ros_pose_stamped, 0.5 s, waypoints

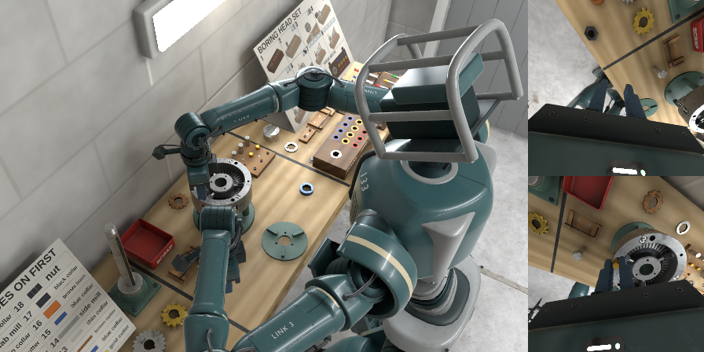R 507 88 181, -1 0 -100, 64 -77 0, 12. L 312 270 202, 0 -1 -100, 72 -69 1, 30. Base. Camera -70 725 1219, 35 -55 -76, -85 -53 0
right_pose: {position: {x: 0.5068, y: 0.0882, z: 0.1813}, orientation: {x: 0.940, y: 0.342, z: -0.003, w: 0.001}}
right_gripper: {position: 0.0115}
left_pose: {position: {x: 0.3124, y: 0.2698, z: 0.2015}, orientation: {x: 0.919, y: 0.394, z: 0.000, w: 0.004}}
left_gripper: {position: 0.0300}
base: {forward: 0.0000, left: 0.0000, turn_left: 0.000}

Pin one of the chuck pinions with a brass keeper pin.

right_pose: {position: {x: 0.5066, y: 0.0831, z: 0.1761}, orientation: {x: 0.940, y: 0.342, z: -0.003, w: 0.000}}
right_gripper: {position: 0.0000}
left_pose: {position: {x: 0.3128, y: 0.2696, z: 0.2016}, orientation: {x: 0.919, y: 0.394, z: 0.000, w: 0.003}}
base: {forward: -0.0002, left: 0.0000, turn_left: 0.000}
